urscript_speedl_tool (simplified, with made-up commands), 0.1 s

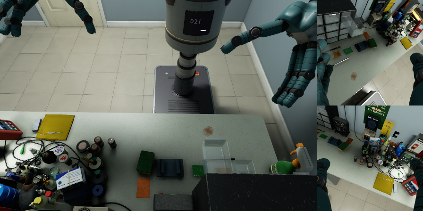R -365 386 598, 18 54 -82, -93 -18 -32, 202, tips 0 -119 232, 37 158 211, 0 116 235, -37 158 211. L 304 425 418, -66 58 -47, -73 -40 55, 202, tips 0 120 232, 37 -117 234, 0 -117 234, -37 -117 234. Camera 1628, 0 82 57, 100 1 0

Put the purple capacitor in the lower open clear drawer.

right: speedl(in_tool([0.000, 0.000, 0.000, 0.00, 0.00, 0.00]), a=5)
right: rq_move(0)
right: set_thumb([0.000, 0.000, 0.000])
right: set_index([0.000, 0.000, 0.000])
right: set_middle([0.000, 0.000, 0.000])
right: set_ring([0.000, 0.000, 0.000])
left: speedl(in_tool([0.000, 0.000, 0.000, 0.00, 0.00, 0.00]), a=5)
left: rq_move(0)
left: set_thumb([0.000, 0.000, 0.000])
left: set_index([0.000, 0.000, 0.000])
left: set_middle([0.000, 0.000, 0.000])
left: set_ring([0.000, 0.000, 0.000])
